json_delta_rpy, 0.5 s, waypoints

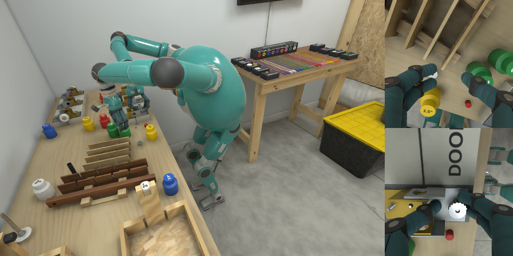R 373 -21 918, -1 -1 -100, -100 -6 1, 27, tips 0 -19 145, 12 20 147, -12 30 148. L 485 198 978, 0 0 -100, 36 -93 0, 34, tips 0 26 146, 12 -25 146, -12 -25 146. Base. Camera 434 992 1443, -27 -77 -57, -92 38 -7

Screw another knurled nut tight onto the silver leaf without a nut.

{"right": {"position": {"x": -10.9, "y": 7.3, "z": -0.4}, "rotation": {"roll": 0.1, "pitch": -0.4, "yaw": 11.8}, "grip": 0.17, "thumb": {"thumb_x": 0.0, "thumb_y": -0.7, "thumb_z": 0.5}, "index": {"index_x": 0.0, "index_y": -3.1, "index_z": -1.6}, "middle": {"middle_x": 0.0, "middle_y": -10.1, "middle_z": -2.0}}, "left": {"position": {"x": 0.3, "y": 0.5, "z": -0.1}, "rotation": {"roll": -0.1, "pitch": 0.0, "yaw": 0.0}, "thumb": {"thumb_x": 0.0, "thumb_y": 0.3, "thumb_z": 0.1}, "index": {"index_x": 0.0, "index_y": -0.9, "index_z": 0.6}, "middle": {"middle_x": 0.0, "middle_y": -0.4, "middle_z": 0.1}}, "base": {"forward": 0.2, "left": 0.2, "turn_left": 0.0}}
